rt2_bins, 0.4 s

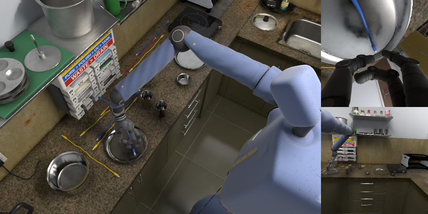R 711 76 59, -49 28 -82, -79 -54 29, 0, tips 0 -10 169, 15 29 178, -15 -25 119. Base. Camera 200 567 1502, 30 -47 -83, -84 -54 0

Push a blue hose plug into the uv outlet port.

0 128 129 123 111 126 130 255 128 128 128 128 128 128 128 128 128 128 128 128
